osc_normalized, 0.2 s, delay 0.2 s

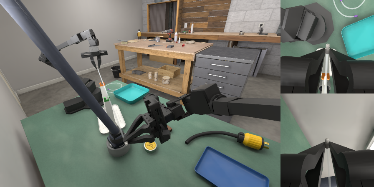R -38 -174 238, -94 24 -23, -22 8 97, 8. L 120 413 248, -1 -1 -100, 96 -29 -1, 7. Camera -142 -383 502, 51 70 -50, 79 -62 -5

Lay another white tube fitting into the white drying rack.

[-0.017, 0.005, -0.075, 0.010, 0.010, 0.004, 1.00, 0.000, -0.006, -0.091, 0.003, 0.004, 0.000, 1.00]
